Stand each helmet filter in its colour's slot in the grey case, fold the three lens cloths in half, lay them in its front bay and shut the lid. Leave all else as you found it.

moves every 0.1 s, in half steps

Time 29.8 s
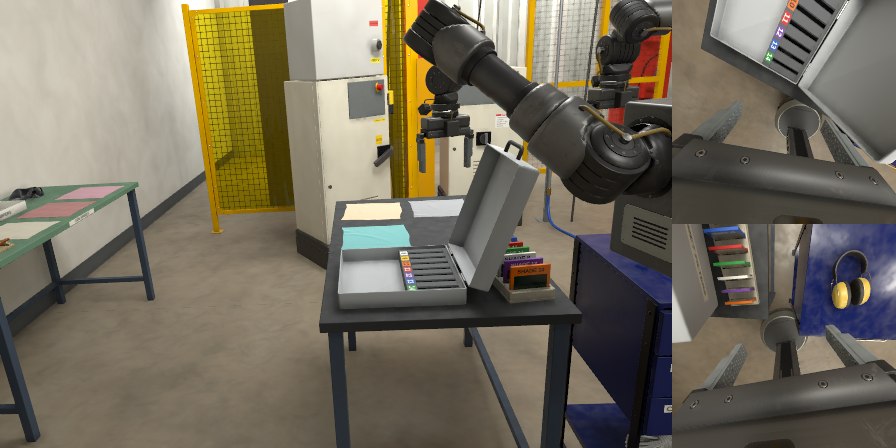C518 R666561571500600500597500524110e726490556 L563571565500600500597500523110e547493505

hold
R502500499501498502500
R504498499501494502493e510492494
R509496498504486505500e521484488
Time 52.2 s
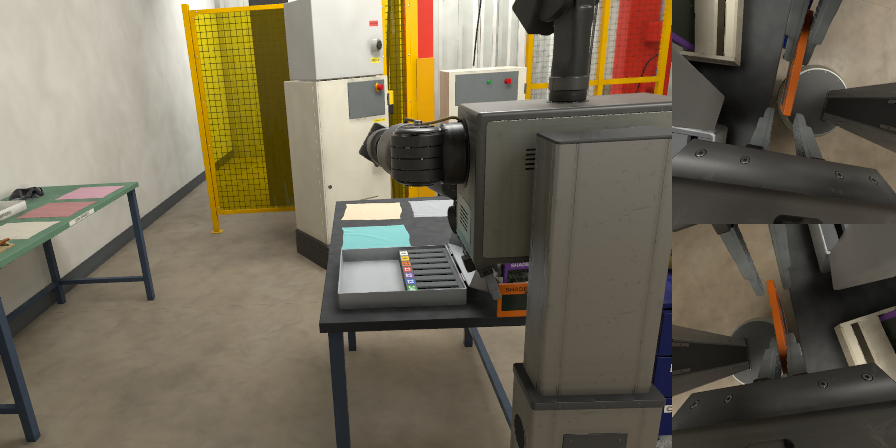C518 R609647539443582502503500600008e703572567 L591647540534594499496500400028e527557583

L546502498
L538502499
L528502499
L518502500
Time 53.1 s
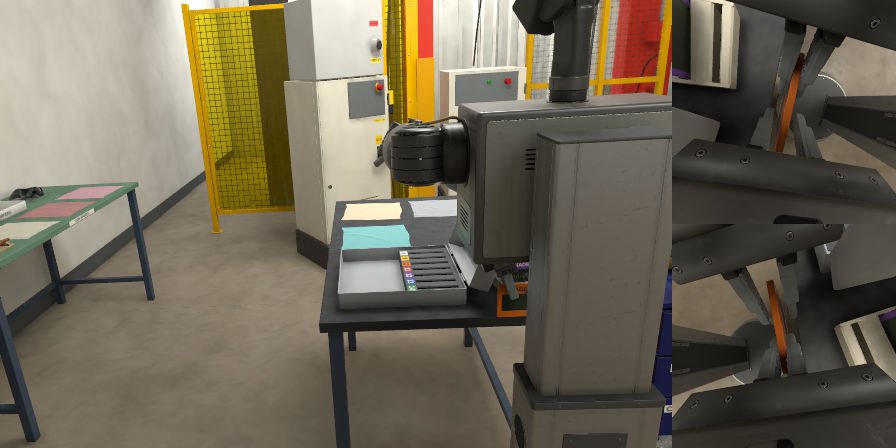C518 R609647539443582502503500600008e703572567 L600648540534594499497500400028e538557584

hold
L500500500500500500495
hold
L499500498500500500495
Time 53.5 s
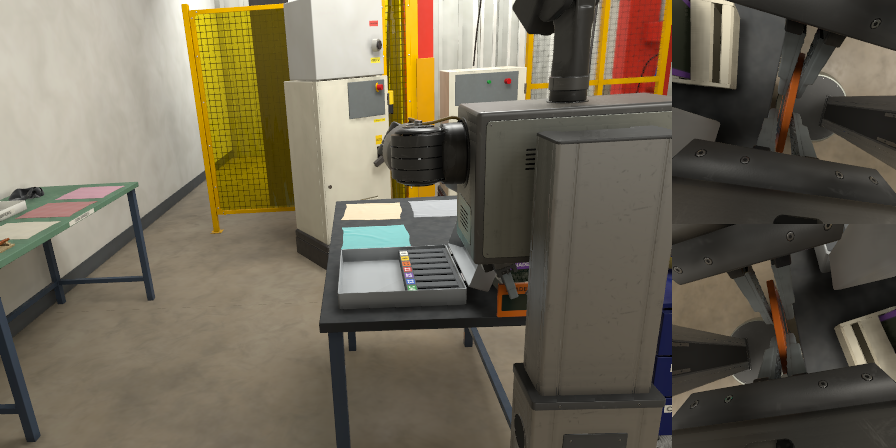C518 R609647539443582502503500600008e703572567 L600648540534594499496500400018e538557584

hold
L500500500500500500496
hold
L500500500500500500497
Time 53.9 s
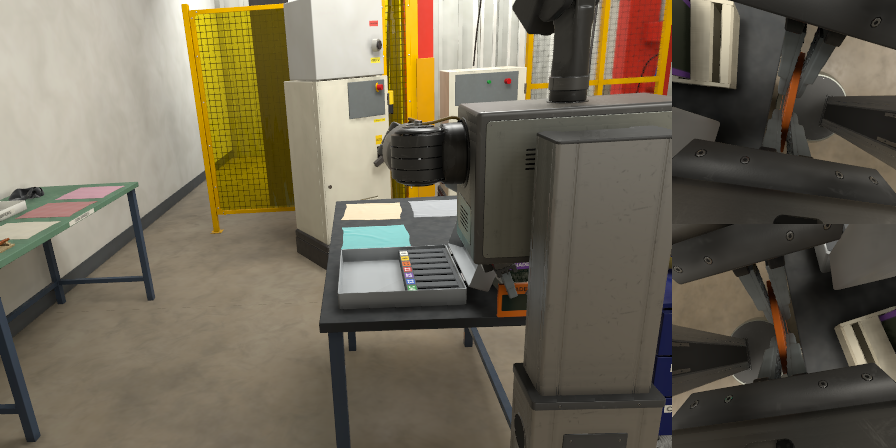C518 R609648539443582502503500600008e703572567 L600648540534594499496500400009e538557584

hold
hold
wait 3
R499500498501502502519
hold
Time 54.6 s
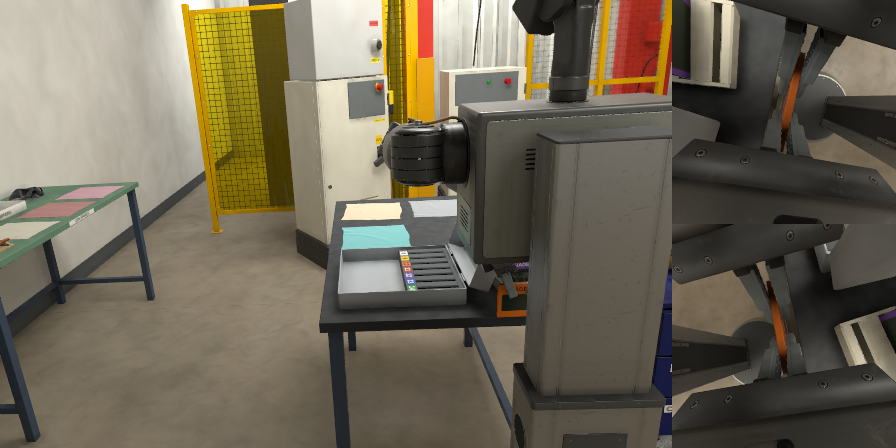C518 R609648539443582502504500600008e703572567 L600648540534594499496500400008e538557584

R500500500500500500500
hold
hold
hold
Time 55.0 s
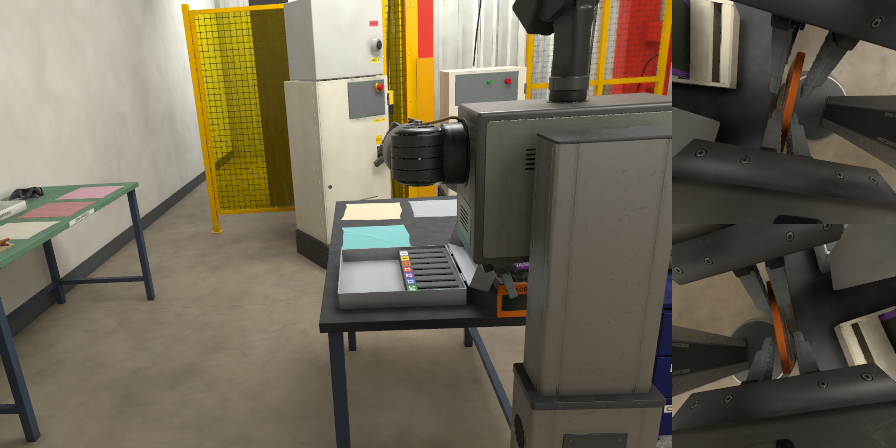C518 R608648539443582502504500600027e703572567 L600648540534594499496500400008e538557584

hold
hold
R510496499 L487498500e489496499
R520490499 L467496502e467492502
R537482500 L439494505
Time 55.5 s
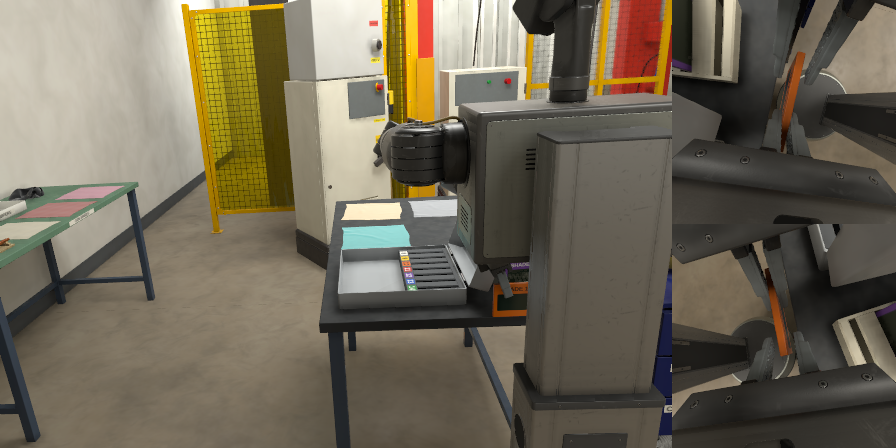C518 R611646539443582502504500600027e706571566 L596647540534594499496500400008e535557584

R552476503 L417492507
R561468514500496500500 L404488513
R566464525500492500500 L399484520
R563464543500488500500 L401478532
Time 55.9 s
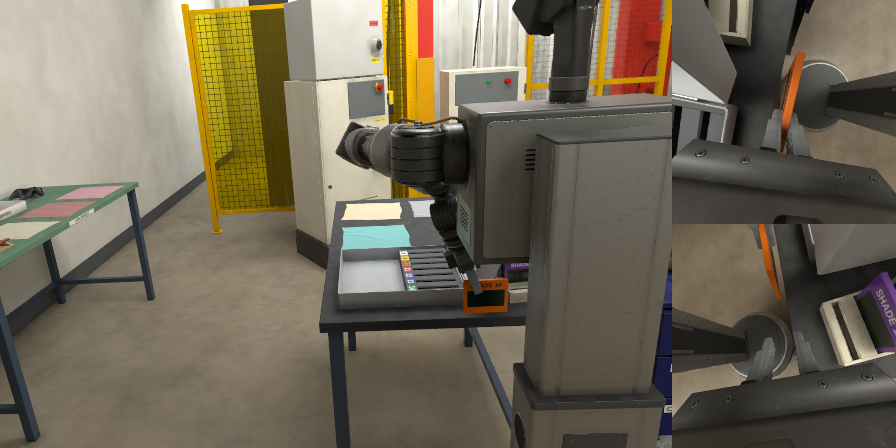C518 R624640543443582500500500600027e720563559 L576645543534594499496500400008e510556581

R559466560500486500500 L406472543e352460450
R546474576500488500500 L415464551e371448444
R533484585500492500500 L423460558e390446439
R518496592500496500500 L439464567e419450448
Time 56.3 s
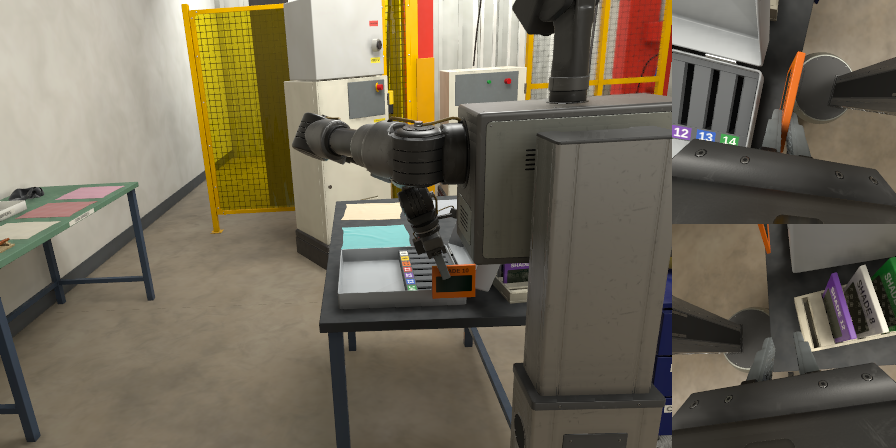C518 R632635558443582496493500600027e728552554 L559637554534594499496500400008e483546569

R509502597 L458470580e448456463
R503506597 L478482595500500500500e480474483
R503506590 L493490606e503482500
R502506567 L503500608e516490513
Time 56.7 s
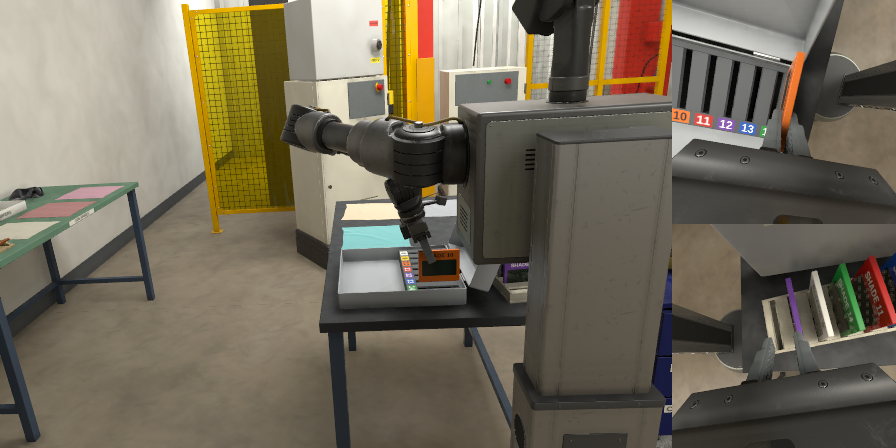C518 R633636577443582495492500600027e725550557 L555634573534594498496499400008e477540565

R501502544 L507498610e527492519
R501502520 L505500608e532496522
L504498610e536496524
L504498610e545494528
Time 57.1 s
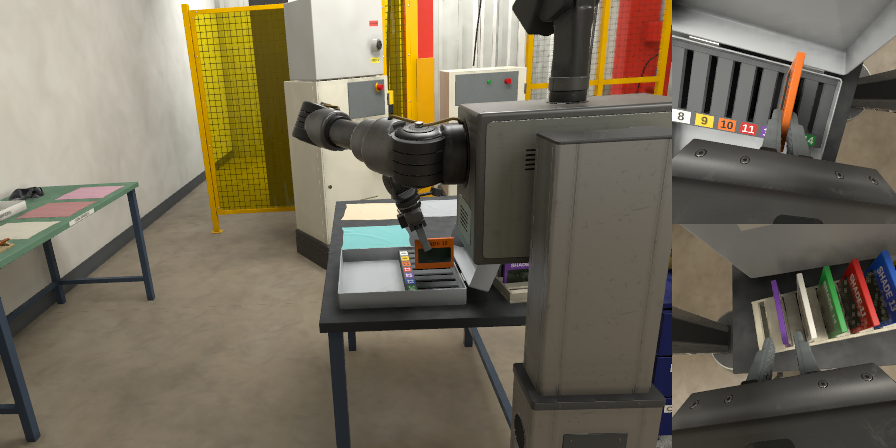C518 R633636581443582496493500600027e723550559 L556634596534594498496499400008e484539569

L505500608
L505502601
L503508587
L502514561
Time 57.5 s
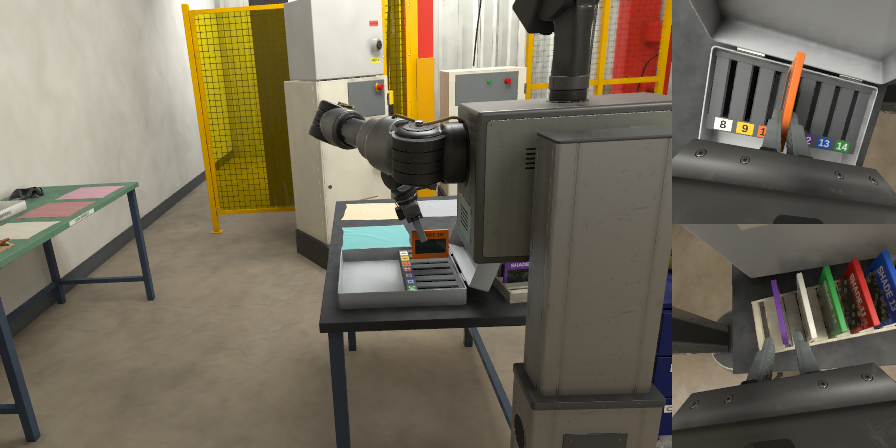C518 R633637581443582496493500600027e722550559 L557635615534594498496499400008e494540575

L503518537
L500516516
L498514504
hold
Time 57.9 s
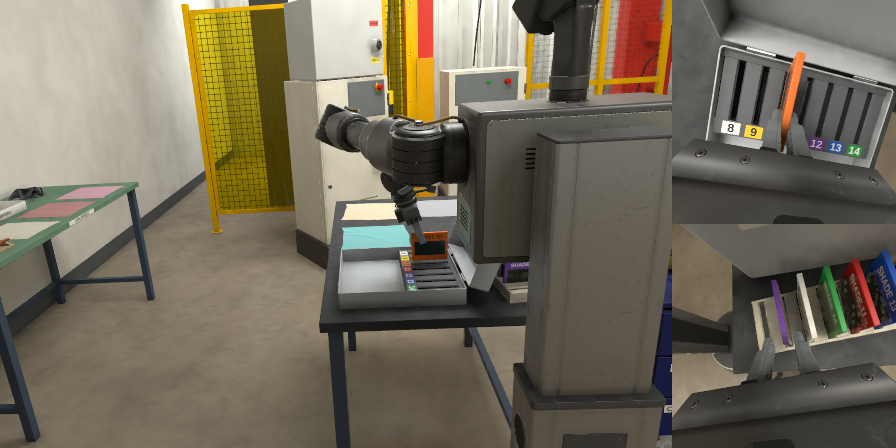C518 R633637581443582496493500600027e722549559 L557639618534594498496500400008e498543577

hold
hold
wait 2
R497504500 L500500500
R493510498 L500502500
